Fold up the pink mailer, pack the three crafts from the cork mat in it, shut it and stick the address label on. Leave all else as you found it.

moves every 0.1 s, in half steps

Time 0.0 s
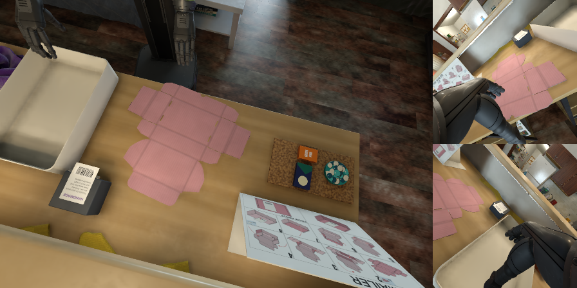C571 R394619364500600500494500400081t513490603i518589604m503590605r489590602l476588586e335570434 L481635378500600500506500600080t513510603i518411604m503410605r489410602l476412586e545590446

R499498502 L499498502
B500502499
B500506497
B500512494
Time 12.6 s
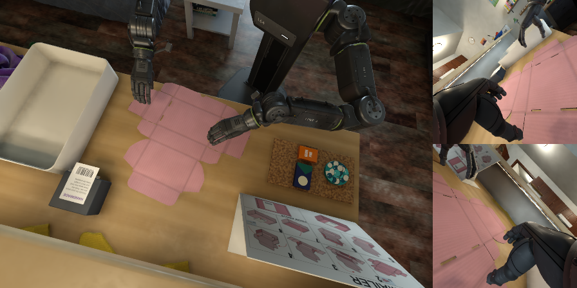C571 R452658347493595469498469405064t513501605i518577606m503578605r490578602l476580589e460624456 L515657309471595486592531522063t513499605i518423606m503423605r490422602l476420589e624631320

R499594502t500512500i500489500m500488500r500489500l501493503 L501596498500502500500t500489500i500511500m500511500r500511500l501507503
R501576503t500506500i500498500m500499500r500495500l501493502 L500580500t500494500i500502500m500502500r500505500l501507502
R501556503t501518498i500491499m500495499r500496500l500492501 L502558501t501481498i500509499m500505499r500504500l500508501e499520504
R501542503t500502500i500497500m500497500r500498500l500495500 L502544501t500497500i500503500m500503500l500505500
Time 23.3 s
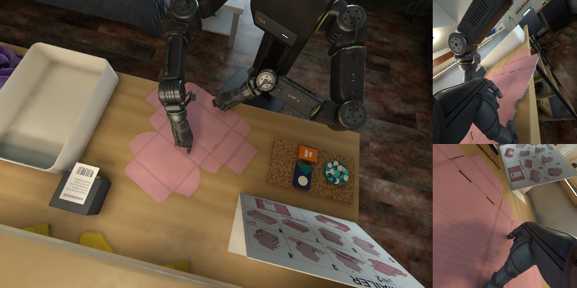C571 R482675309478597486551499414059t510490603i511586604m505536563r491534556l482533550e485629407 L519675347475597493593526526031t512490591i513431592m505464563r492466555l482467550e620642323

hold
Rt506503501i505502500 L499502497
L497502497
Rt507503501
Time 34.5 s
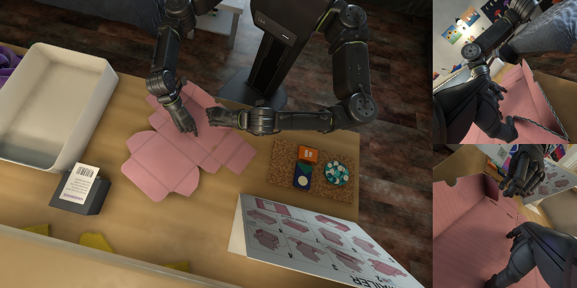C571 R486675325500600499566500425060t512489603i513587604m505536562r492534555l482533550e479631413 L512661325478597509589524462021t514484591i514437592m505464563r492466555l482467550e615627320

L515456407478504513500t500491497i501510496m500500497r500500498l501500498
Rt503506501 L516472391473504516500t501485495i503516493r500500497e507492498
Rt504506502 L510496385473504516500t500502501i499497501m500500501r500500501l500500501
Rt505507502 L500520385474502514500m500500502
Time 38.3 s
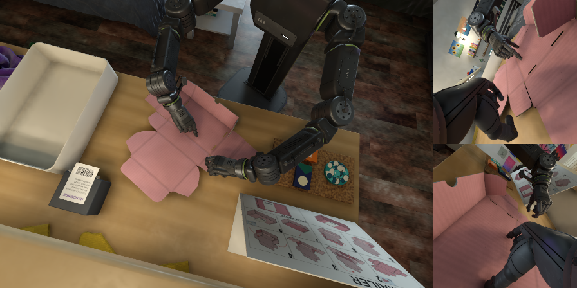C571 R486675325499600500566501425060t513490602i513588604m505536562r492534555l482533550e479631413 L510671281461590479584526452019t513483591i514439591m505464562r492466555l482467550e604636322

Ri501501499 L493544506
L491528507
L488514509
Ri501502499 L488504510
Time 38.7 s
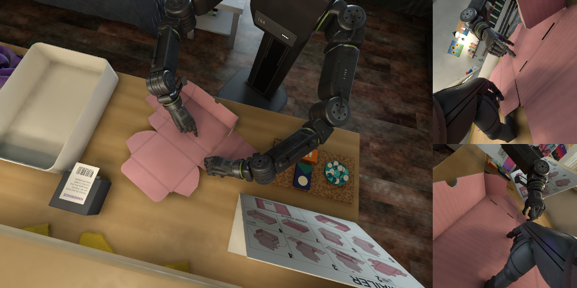C571 R486675325499600500566501425060t512490602i513589604m505536562r492534555l482533550e479631413 L509677282461590479584526452019t512483590i514439591m505464562r492466556l482467550e602638323

L488494509
Rt504505501 L493482508
L493468508t502499500
L492460510
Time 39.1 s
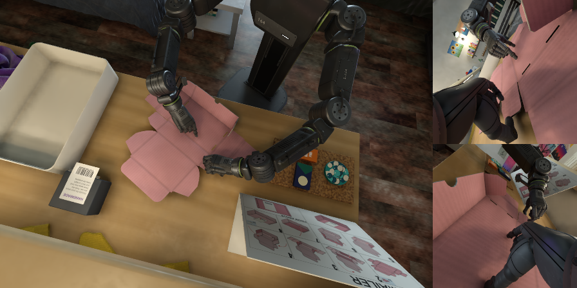C571 R486675325499600500566501425060t513490602i513589604m505536562r492534555l482533550e479631413 L508674283461590479584525452021t513485591i514439591m505464562r492466556l482467550e603637323

Ri502502499 L488458515t502498499
Ri502502499 L483458517
Ri502502499 L479462522t502497499
Ri502503499 L477466521
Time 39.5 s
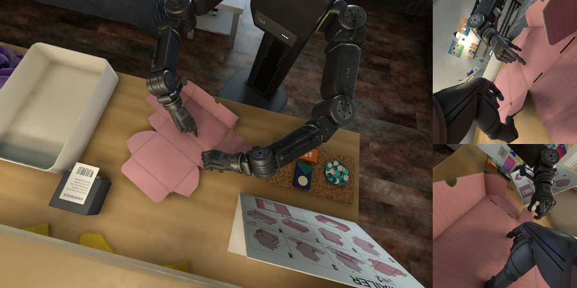C571 R486675325499600500566501425060t513490602i513589604m505536562r492534555l482533550e479631413 L507667286461590479584525452021t514484591i514439591m505464562r492466556l482467550e603634322

L486474514
L502482501
L521504478t501497500
Ri501502499 L535528462e507506498
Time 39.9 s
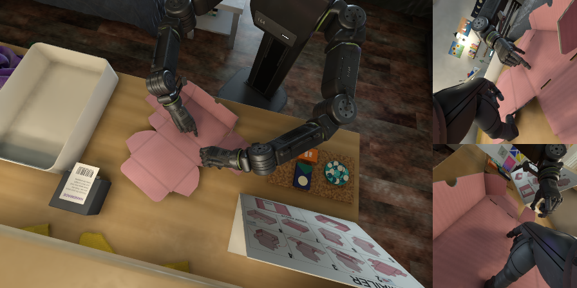C571 R486675325499600500566501425060t513490602i513590604m505536562r492534555l482533550e479631413 L506664286461590479584525452019t515482590i514439591m505464562r492466556l482467550e604633322

L531558462t499499500
L517572472t499501500
L497562490t499502500
L481540506
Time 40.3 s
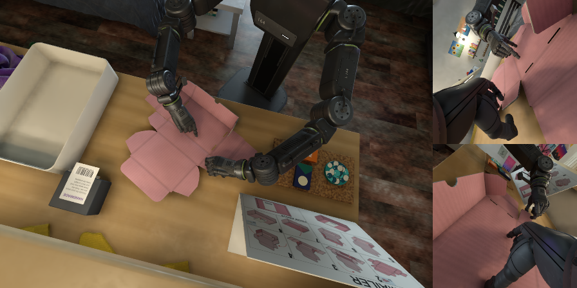C571 R486675325499600500566501425060t513490602i513589604m505536562r492534555l482533550e479631413 L510673281461590479584526452018t514482590i514439591m505464562r492466556l482467550e602637323

L472510518
Ri501501499 L466490524
L467470526
L471460528
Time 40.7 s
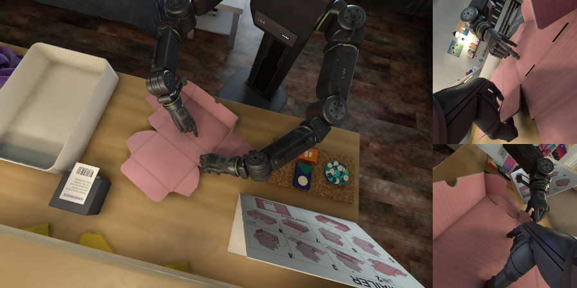C571 R486675325499600500566501425060t513490602i513589604m505536562r492534555l482533550e479631413 L505674285461590479584526452019t514483590i514438591m505464562r492466556l482467550e600637323

L470454530
L466458534
L457466537
Ri501502499 L451480542e475482506
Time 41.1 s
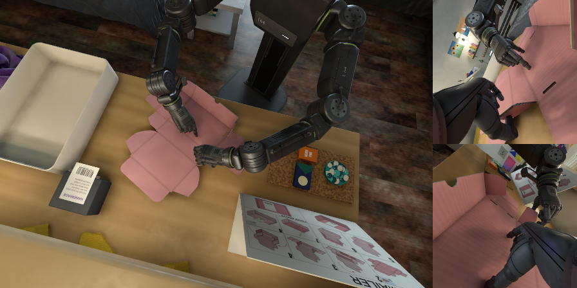C571 R486675325499600500566501425060t513490602i513589604m505536562r492534555l482533550e479631413 L500667289461590479584525452020t514483590i514438591m505464562r492466556l482467550e598633323

L449494541
L450508539
L453522534
L460532528t500499500
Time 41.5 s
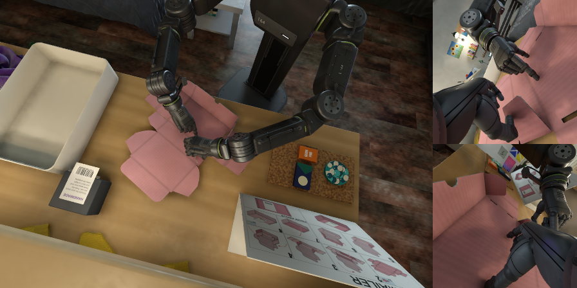C571 R486675325499600500566501425060t513490602i513589604m505536562r492534555l482533550e479631413 L491667297461590479584525452020t514483590i514438591m505464562r492466556l482467550e593632325

L467538520
L476538514
L485528507
L495510502
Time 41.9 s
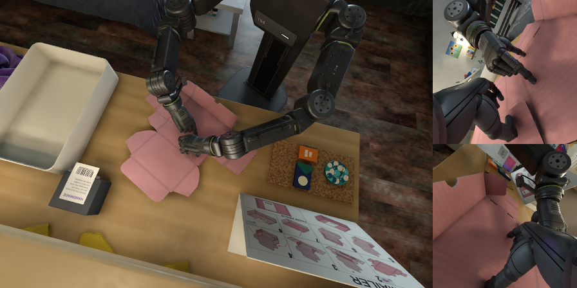C571 R486675325499600500566501425060t513490602i513589604m505536562r492534555l482533550e479631413 L486672300461590479584525452019t514483590i514438591m505463562r492466556l482467550e588635327

L514480490
L534450483
L556426476
L575420474e577460471
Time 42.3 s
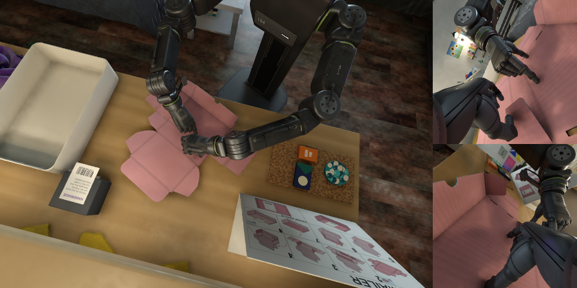C571 R486675325499600500566501425060t513490602i513589604m505536562r492534555l482533550e479631413 L489668298461590479584526452019t514482590i514438591m505463562r492466556l482467550e593633325

L601442475e600472471
L621472478e619490477
Ri502502499 L635498479e631502486
L639508481503502499500
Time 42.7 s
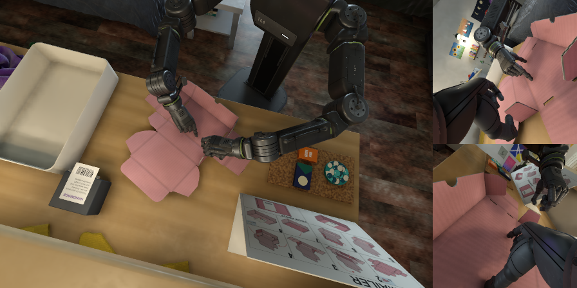C571 R486675325499600500566501425060t513490602i513589604m505536562r492534555l482533550e479631413 L510659294461589478584526452019t514483590i514438591m505463562r492466556l482467550e612629320

L632518482511510493500
L623526485517518489500
L602536488523528483500
L586538491526532482500
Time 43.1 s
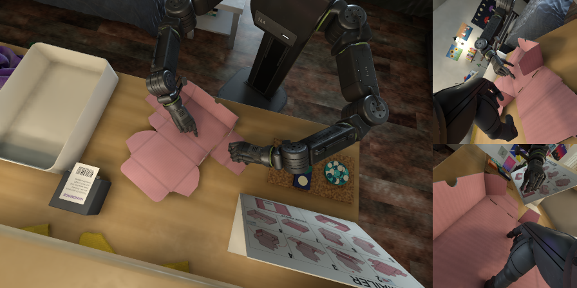C571 R486675325499600500566501425060t512490602i513589604m505536562r492534555l482533550e479631413 L531662291464592488581525447019t514483590i514438591m505463562r492466556l482467550e627631321

L563544495525530484500
L545550499520522486500
L523562502514514492500
L505564504e484520503
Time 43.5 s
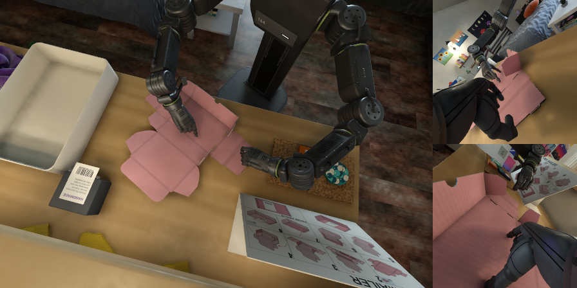C571 R486675325499600500566501425060t513490602i513589604m505536562r492534555l482533550e479631413 L541670291471595504575526439019t514483590i514438591m505463562r492466556l482467550e625634321

L495552507
L492530505
L489512507
L489506507
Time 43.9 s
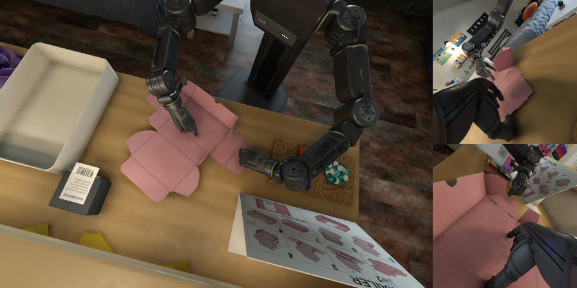C571 R486675325499600500566501425060t513490602i513589604m505536562r492534555l482533550e479631413 L540677292471596506574526439019t514483590i514438591m505463562r492466556l482467550e623636321

Ri501501499 L489504507t500501500
L491504507
L491498507
L492490505t500499500
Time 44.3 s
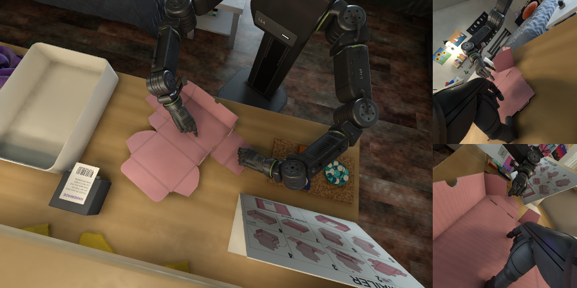C571 R486675325499600500566501425060t512489602i513589604m505536562r492534555l482533550e479631413 L539677293471596505575526439021t513485591i514438591m505463562r492466556l482467550e623636321

L492482505
L491474507500500500500t500497499
L488468510t500496499
Ri502502499 L483466513
